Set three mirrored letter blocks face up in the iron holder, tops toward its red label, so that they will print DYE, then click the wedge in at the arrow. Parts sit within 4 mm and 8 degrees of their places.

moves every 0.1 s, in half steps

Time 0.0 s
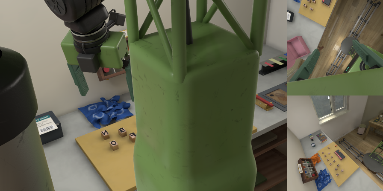C532 R473600417508597524595499470104e508456331

hold
B500497499
B500489495
B500478491
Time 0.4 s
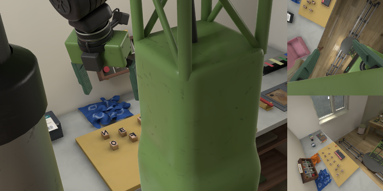C532 R477600418509597524595499469104e509456332

B501467487
B501458483
B501450480
B503445477
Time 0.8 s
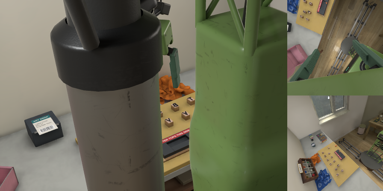C532 R499600430510597523593499464104e525456341

B504441475
B505439475
B506439475
B507442476
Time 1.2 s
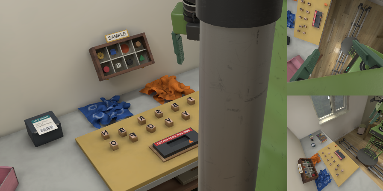C532 R530600447512597522590499456104e549456355

B508446478
B508452480
B507460483
B506469487
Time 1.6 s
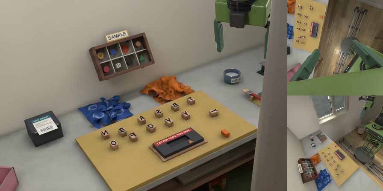C532 R552600458513597521588499452104e568456367

B504480491
B502490496
hold
hold
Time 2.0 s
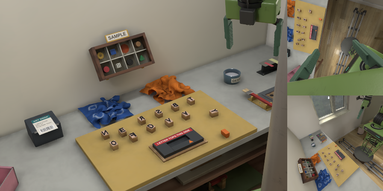C532 R558600461513597521587499450104e573456370

hold
hold
hold
R487512515502500500460
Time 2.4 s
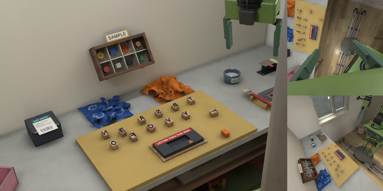C532 R558600461513597521587499450104e573456370

R474528530502500500460
R459544547502500502460
R450554556504500504460
R446562558506500506461
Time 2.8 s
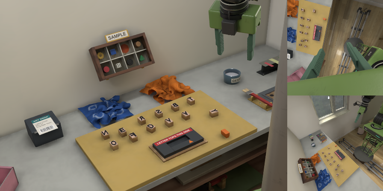C532 R548610472512596524587502450060e567457388

R442568561507502508500
R440568559505504512500
R440568559503504516500
R440568559501506518500
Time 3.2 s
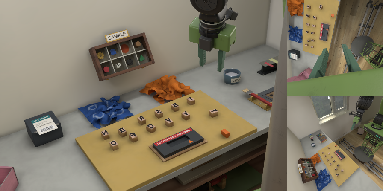C532 R537624483505596527585510448042e555462415

R440568559501508518500
R438566561500508520500
R440566559498508522500
R446564554496510522500
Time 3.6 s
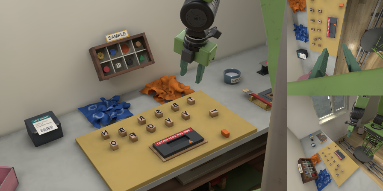C532 R522641498491596525578522442042e545471439

R448558550494510523500
R446558550492508523500
R444562554490508523500
R440568557486510525500
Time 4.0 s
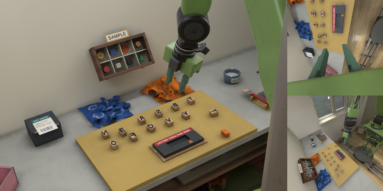C532 R509655509477595519569530435042e538483460

R438568557486512527500
R440568555484512525500
R442568555482510525500
R442568555480508526500
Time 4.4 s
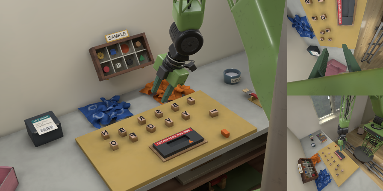C532 R496670521460591509558533425042e533499482

R442568553480508524500
R442570553478508522500
R442570553475508520500
R446570552475506518500
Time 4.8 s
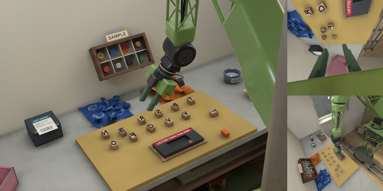C532 R483686532447585495549526417042e528519501

R446570550475504518500
R446570550473502516500
R448572550473500512500
R452570548475500510500
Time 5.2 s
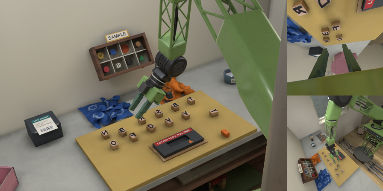C532 R471702542439576478546512412042e523542516

R453568544477498508500
R461558537480496506500
R470546528484498503500
R481528519490500501500
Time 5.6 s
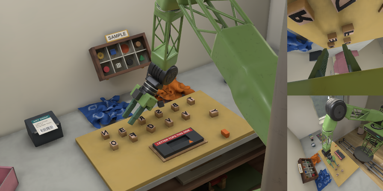C532 R463714549437570466548501412042e519563525

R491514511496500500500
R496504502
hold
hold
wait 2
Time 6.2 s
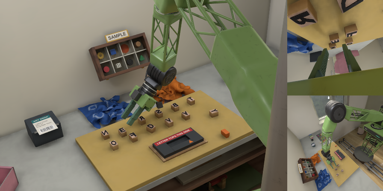C532 R463715550437570466548500412042e518566526

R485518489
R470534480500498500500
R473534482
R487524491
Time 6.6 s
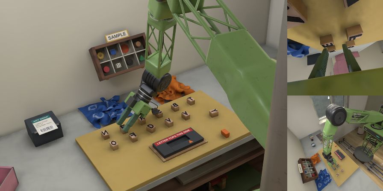C532 R458720547438570465549500413042e514570526

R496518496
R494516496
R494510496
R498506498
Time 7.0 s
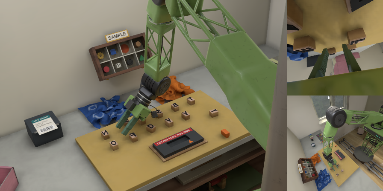C532 R457724546437570465549500413042e512573527

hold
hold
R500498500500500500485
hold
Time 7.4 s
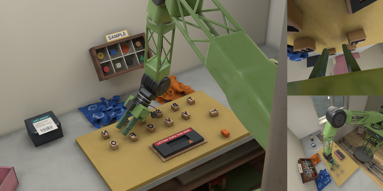C532 R457724546437570465549500413037e512573527

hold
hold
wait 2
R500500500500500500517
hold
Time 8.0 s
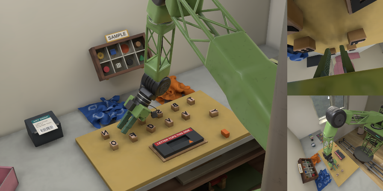C532 R457724546437570465549500413027e512573527

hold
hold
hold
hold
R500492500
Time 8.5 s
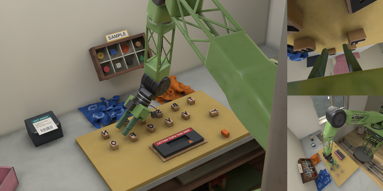C532 R457724546438570465549500413044e512573527

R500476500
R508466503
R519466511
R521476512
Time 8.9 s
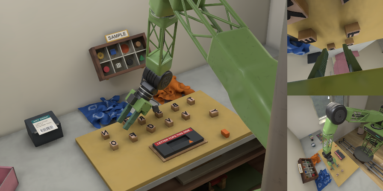C532 R459718547438570465549500413044e515567526

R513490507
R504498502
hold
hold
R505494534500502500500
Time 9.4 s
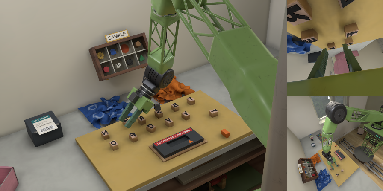C532 R460716548437570465549500413044e516566526

R509492566
R512506573498502502500
R511524561
R507522540
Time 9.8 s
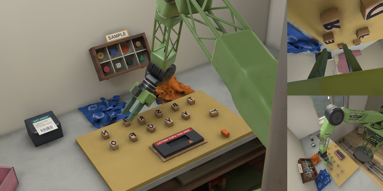C532 R463718562437569465548499412044e521573530

R501508518
hold
R500502500500502500500
hold
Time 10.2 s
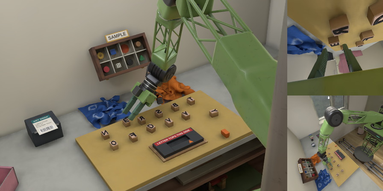C532 R463719564436569466547500412044e521575531

hold
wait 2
R498500500
hold
hold
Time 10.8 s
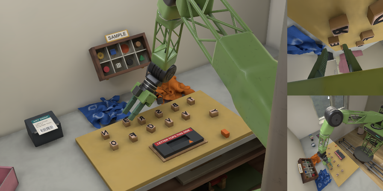C532 R463719564436569466547500412044e521575531

hold
R492510495
R483520489
R483522491
R492518495
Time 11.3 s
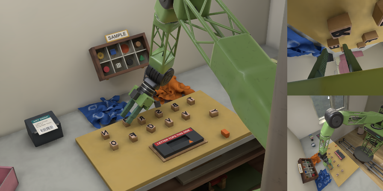C532 R460722563436569466547500412044e519578531

R498512498
hold
R500502500
R500500500500500500483
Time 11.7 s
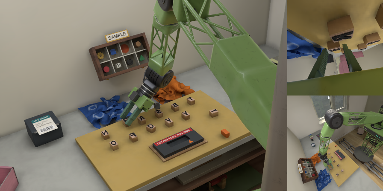C532 R460724563436569466547500412044e518579531

hold
hold
hold
R500500500500500500494
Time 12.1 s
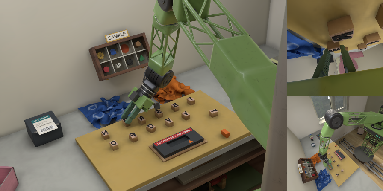C532 R460724563436569466547500412030e518579531

hold
hold
hold
R500490500
R500476500
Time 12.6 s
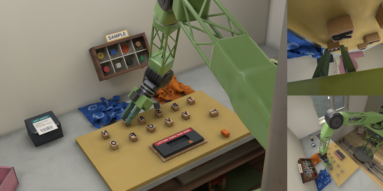C532 R460723563436569466547500412030e518578531

R502464500
R502460500500502500500
R502464498500510500500
R506474496500522500500
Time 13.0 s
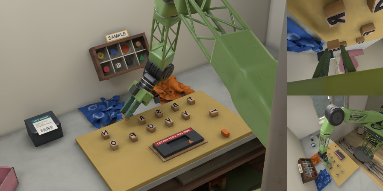C532 R460716563436569467545500411030e519571529

R510482495498530500500
R513490491498534500500
R515496489500536500500
R519498487500538498500
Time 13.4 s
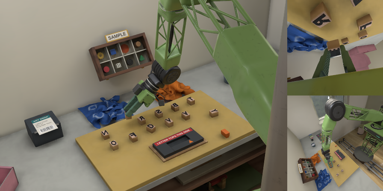C532 R463713561429569485520499402030e522563526

R521500486498538498500
R519500489498536500500
R519500489498536500500
R519502487500536500500
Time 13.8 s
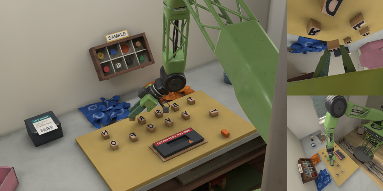C532 R467713558428569505491498400030e523558524

R519500487500536500500
R521500488498538500500
R523500488498538500500
R523500486500538500500
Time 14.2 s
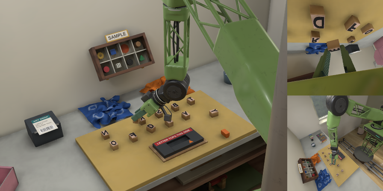C532 R472713555432569524463497407030e521555522

R521500486500538500500
R521500486498536500500
R521500488498536500500
R523500486500538500500
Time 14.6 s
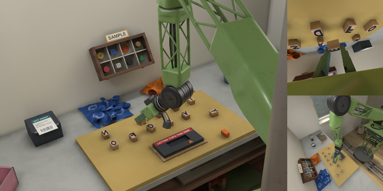C532 R477712552441569542439496421030e516553520

R523502486500538500500
R523502486500538500500
R523500486500538500500
R523500484500536500500
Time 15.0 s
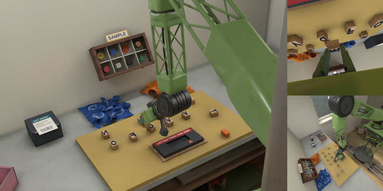C532 R482713549455569557419495442030e509553517

R523500486500536502500
R525500486500538502500
R523500484498538500500
R523500482500538500500
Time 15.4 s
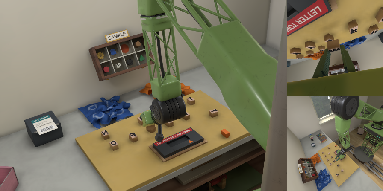C532 R488713545472569567406494467030e500554513

R523500484500538500500
R525502484500538500500
R525500482500538502500
R525500482500538502500
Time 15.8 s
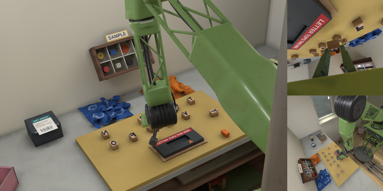C532 R493713542492569572400493495030e491554508

R523500482500538500500
R523500482500538500500
R523500482500536500500
R525500482500536500500
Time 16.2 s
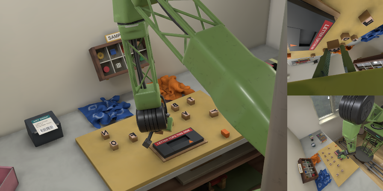C532 R499712538512569572403492523030e484554503

R523502482500538502500
R523500480500538502500
R525500480500538500500
R525500480500538500500
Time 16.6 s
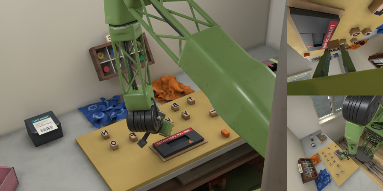C532 R504712533531569566414491550030e479554500

R523502480500538500500
R523500480500538500500
R521502480500536500500
R519504483502536500500
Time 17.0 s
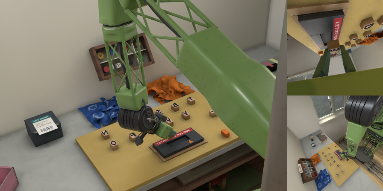C532 R509713529548569554432490572030e476554498

R515508485502534500500
R509510489500530502500
R506508496500518502500
R502504500500508500500
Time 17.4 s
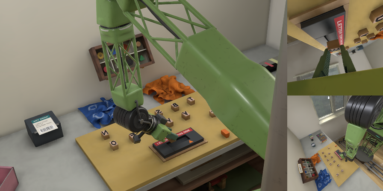C532 R512715527557569544448489585030e476555498

hold
R500500500
hold
hold
R500508500
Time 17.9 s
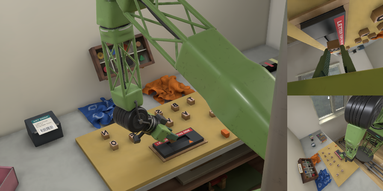C532 R512715526558569543449489586030e476556498

R500514500
R498516500
R498514500
R500510500
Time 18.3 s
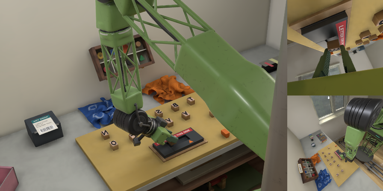C532 R512718526558569543449489586030e474559499

R502508500
R502506496
R502504496
R500504498496500496500
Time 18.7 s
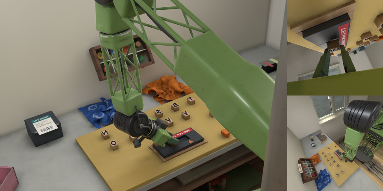C532 R512719526558569543449489586030e474560500

R498508498490500495500
R496510498487500493500
R496508500487500493500
R496506500
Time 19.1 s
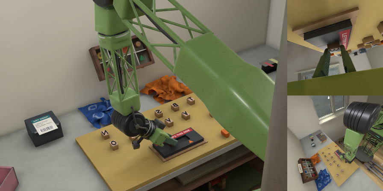C532 R511721526562569537449499586030e474562500

R496504500
R498502498
hold
hold
hold
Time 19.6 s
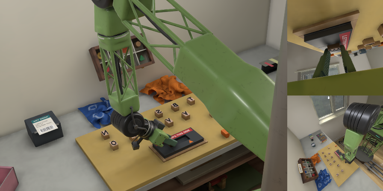C532 R511722526562569537449500586030e473562500

R498500500500500500510
R498500500500500500507
hold
hold
hold
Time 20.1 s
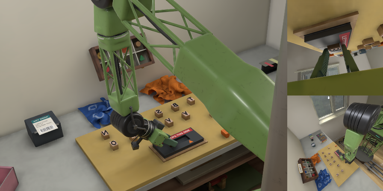C532 R510722526562569537449500586037e473562500

hold
R502484500
R500466500500500500507
R500458498
R500462500
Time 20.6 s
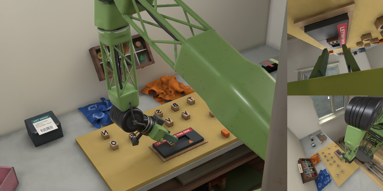C532 R511716526562569537449500586045e475557498

R500478502
hold
hold
hold
